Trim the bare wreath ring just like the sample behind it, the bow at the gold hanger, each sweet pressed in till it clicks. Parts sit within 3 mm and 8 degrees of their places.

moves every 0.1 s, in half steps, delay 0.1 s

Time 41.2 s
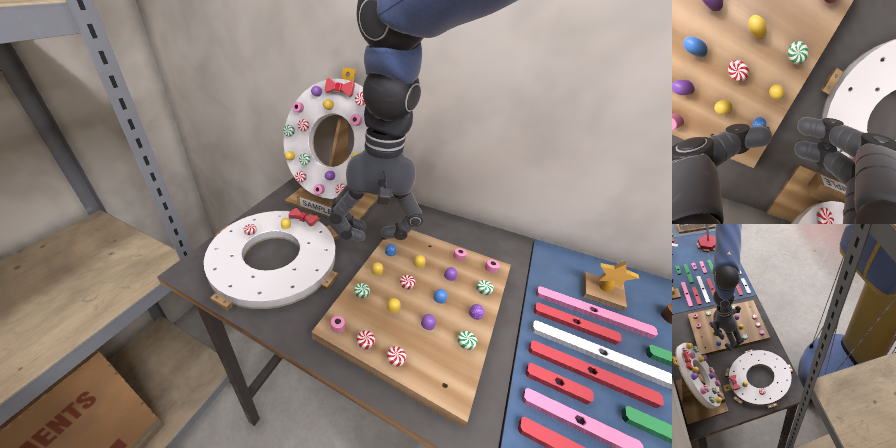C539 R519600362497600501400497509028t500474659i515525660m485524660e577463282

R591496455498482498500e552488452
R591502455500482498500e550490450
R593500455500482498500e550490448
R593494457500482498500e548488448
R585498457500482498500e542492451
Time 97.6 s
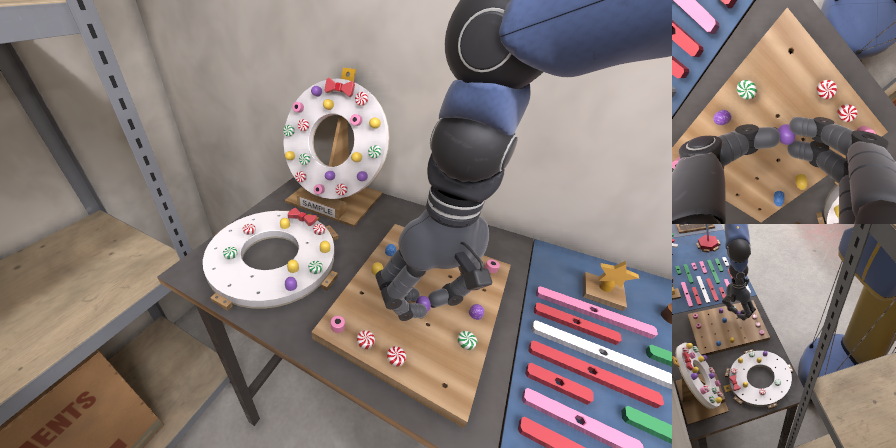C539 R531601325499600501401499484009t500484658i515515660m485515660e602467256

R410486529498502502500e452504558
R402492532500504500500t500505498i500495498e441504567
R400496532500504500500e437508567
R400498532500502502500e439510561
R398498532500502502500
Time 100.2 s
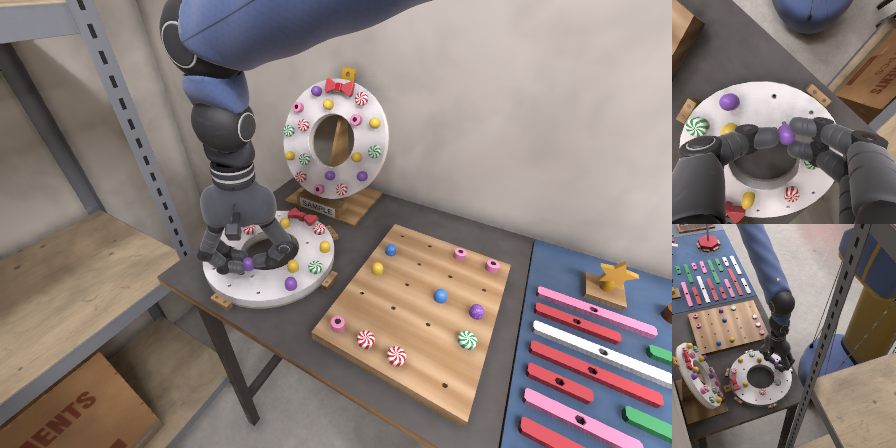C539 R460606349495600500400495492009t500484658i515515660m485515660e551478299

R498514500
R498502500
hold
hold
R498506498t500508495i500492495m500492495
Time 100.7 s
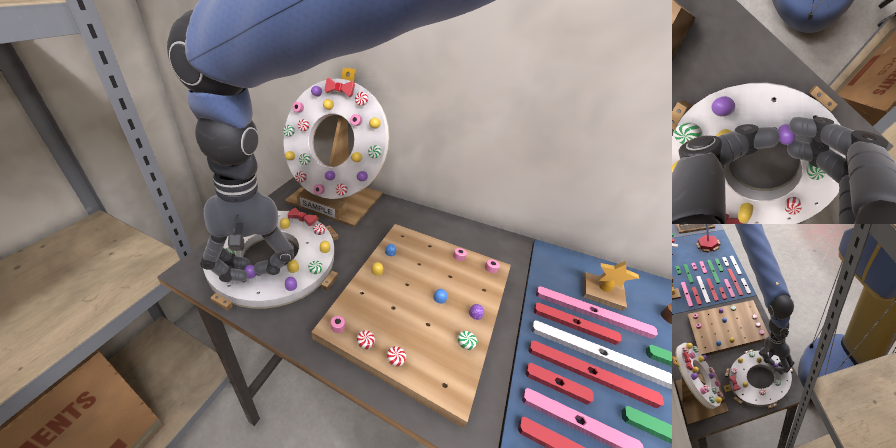C539 R460610348495600500400495492009t500484658i515515660m485515660e551481299

R498516498t500514492i500488493m500488493
R498522500t500515490i500487492m500487492e492512507
R498526500t500517491i500486493m500486493
R498526500t500517490
hold
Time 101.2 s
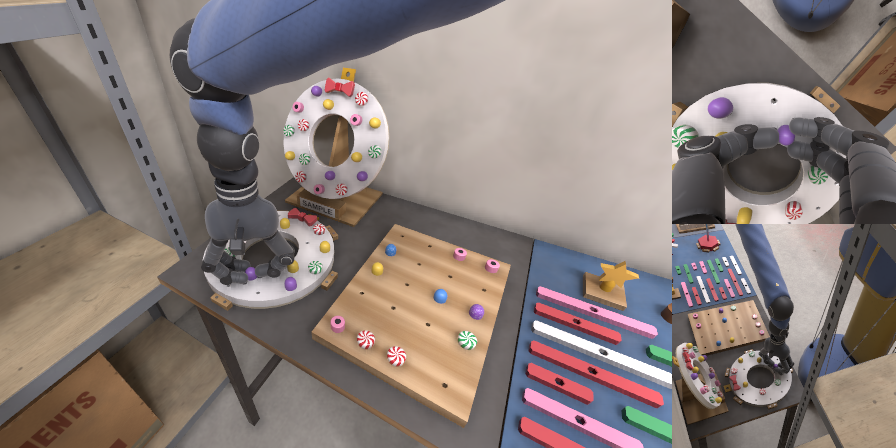C539 R460612348495600500400495492010t500483657i515515658m485515658e550481299

Rm500486494
hold
R498522500t500513494i500489496m500489496
R498512500t500504498i500496499m500496499
R498502500t500499500i500501500m500501500
R498500498t500498500i500502500m500502500
R498498498t500496500i500504500m500504500
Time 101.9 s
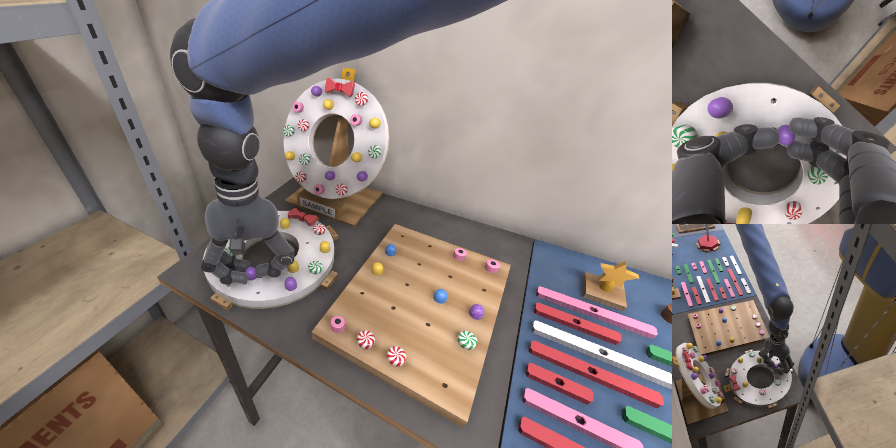C539 R460612348495600500400495492010t500483657i515515658m485515658e550481299

R498494496t500496500i500504500m500504500
R498490496i500503500m500503500
R498482498t500498501i500502501m500503501
R498474498i500502501
R498468500t500499501i500502501m500502501
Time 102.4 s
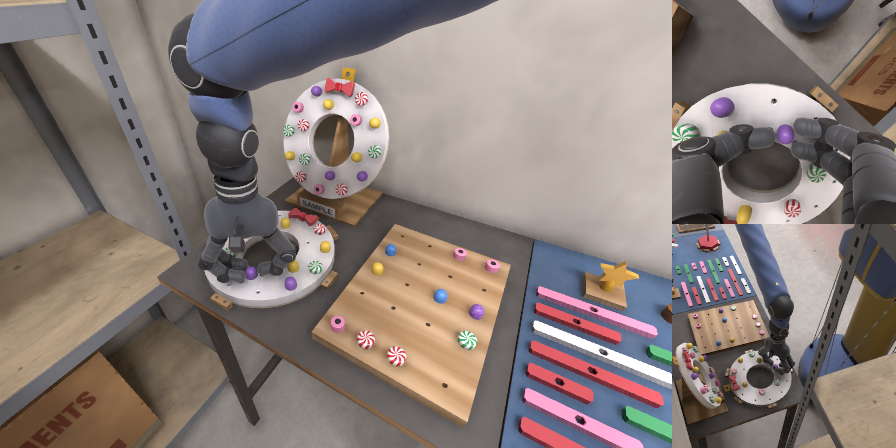C539 R460610348495600500400495492019t500478657i515520658m485520659e551480299

R500466498t500498501i500503501m500502501
R509468491m500502501
R524474480498500498500
R544480468e536478479
R559484457500500496500e554480470
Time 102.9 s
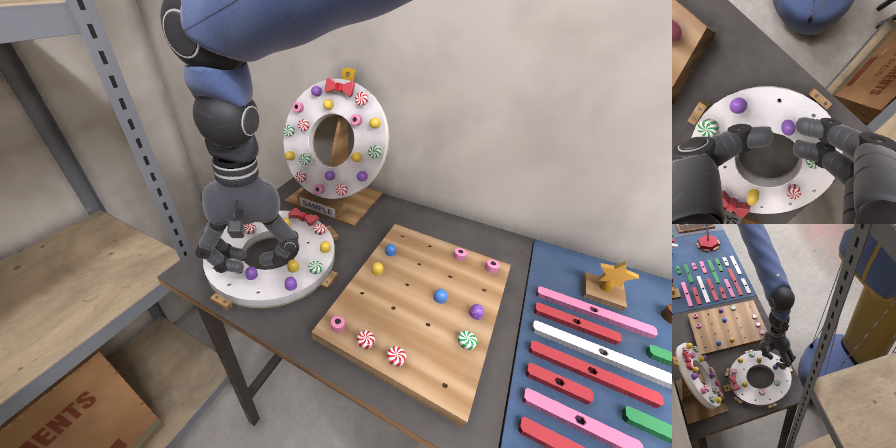C539 R463602346495600500400495492024t500476659i515523660m485522660e554475297

R572490450e567490461
R580496444e576494452
R584498443500500498500e576492448
R582498443e572494446
R574500448498500496500e562496451
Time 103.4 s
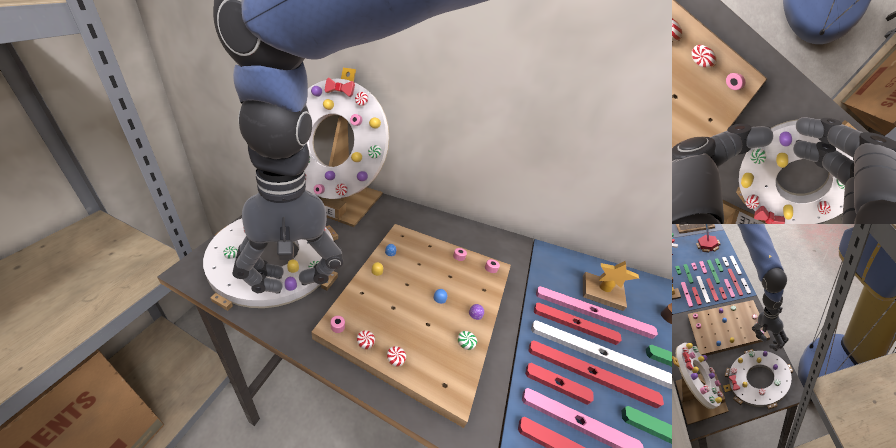C539 R483600333497600501400497492025t500476659i515523660m485523660e572471286

R563504455e555500456
R545506466e538502467
R530506478500500496500
R515506487
hold
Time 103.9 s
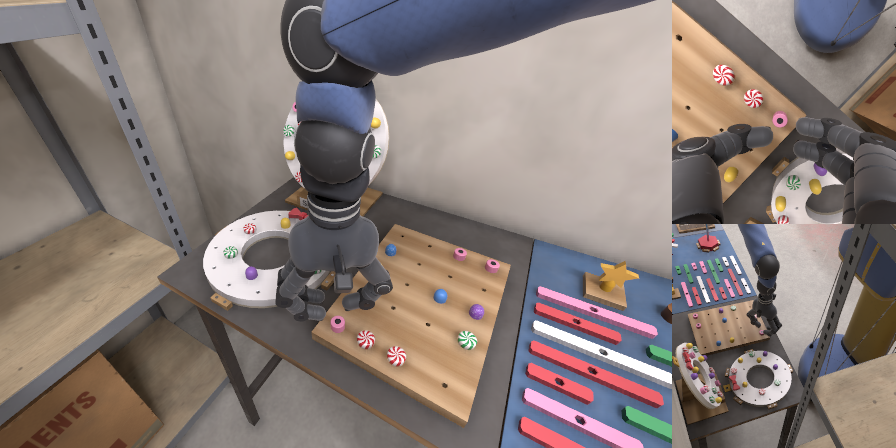C539 R499602322499600500400499492025t500476659i515523660m485523660e585470275

hold
hold
R500514500
R502530500
R500536500
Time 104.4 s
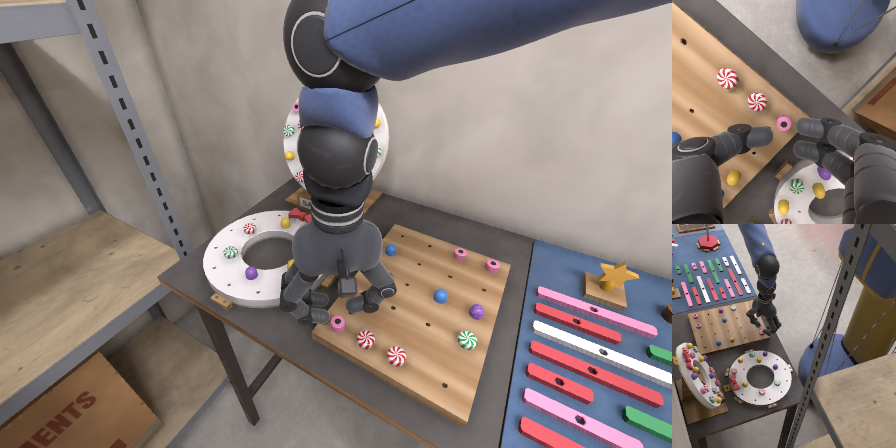C539 R500603322500600500400500492025t500476659i515523660m485523660e585471275

R498530500
R498524498
R498516498
R498506500
hold
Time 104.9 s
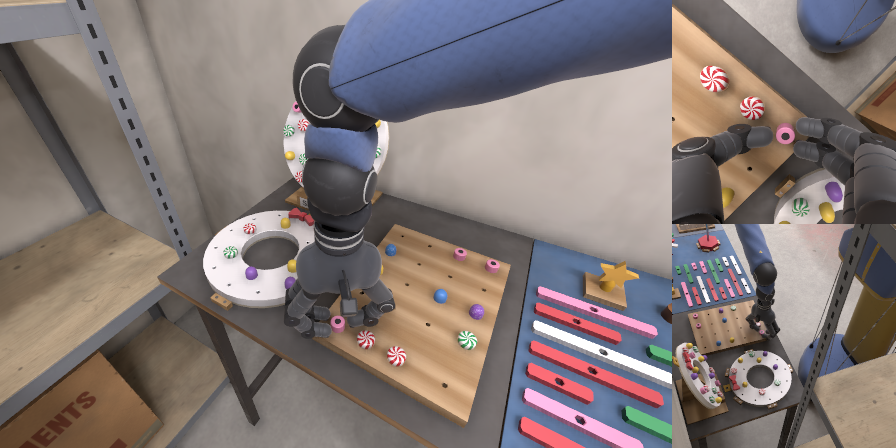C539 R500611322500600500400500492025t500476659i515523660m485523660e585477276

R498498498
Rt500506500i500495500m500495500
hold
Rt500505500i500495500m500495500
Rt500503500i500495500m500495500
Rt500498500i500500501m500499500
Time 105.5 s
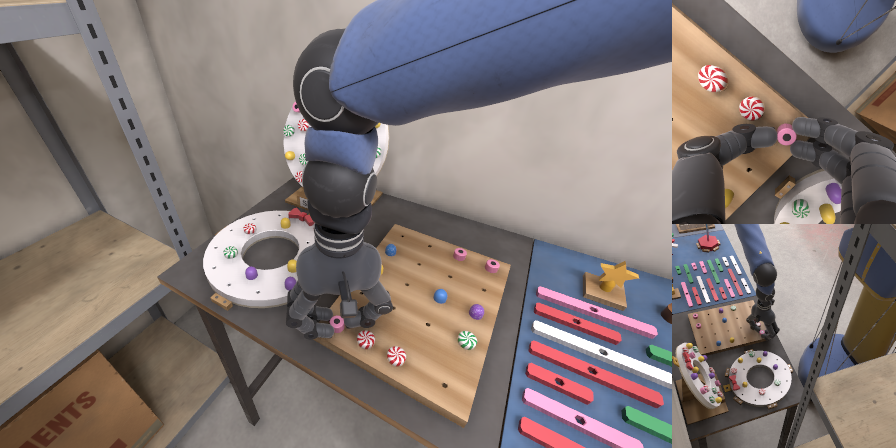C539 R500611322500600500400500492015t500481659i515518660m485518660e585477276

Rt500504496i500496497m500496497
Rt500511492i500491495m500492495
Rt500514491i500489494m500489494
R498492500t500512493m500490495
R498484500t500513493i500488494m500489495
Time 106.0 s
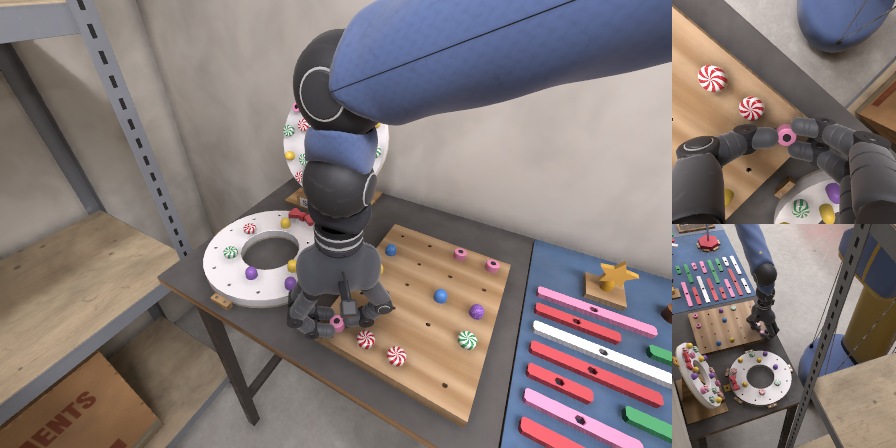C539 R500611322500600500400500492012t500482657i515517659m485516659e585477276

R498474498t500513494i500488495
R498466498t500512494m500490496e502476496
R490460503500502500500t500511494i500489494
R477458508500504502500t500510495i500490495m500491496
R459464515500506502500m500492496
